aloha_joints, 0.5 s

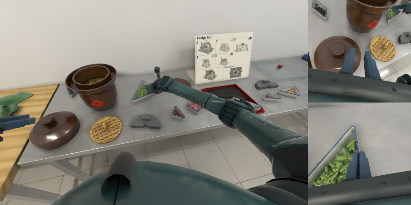R joints 55 24 -64 68 -147 40 31, 692 -119 31, 73 24 -64, 31 -95 0, 3. L joints -6 44 29 126 -103 80 -21, 421 338 190, 65 -45 -62, -57 -82 -1, 21. Torso joints 380. Base. Camera 107 -17 509, 68 -15 -72, -22 -98 0
[-0.101, 0.776, 0.513, 2.193, -1.796, 1.398, -0.358, 0.19, 0.954, 0.415, -1.120, 1.179, -2.557, 0.692, 0.542, 0.03, 0.380, 0.000, 0.000, 0.000]

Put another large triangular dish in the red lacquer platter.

[-0.100, 0.778, 0.516, 2.195, -1.794, 1.401, -0.355, 0.19, 1.000, 0.450, -1.137, 1.249, -2.521, 0.756, 0.562, 0.00, 0.379, 0.000, 0.000, 0.000]
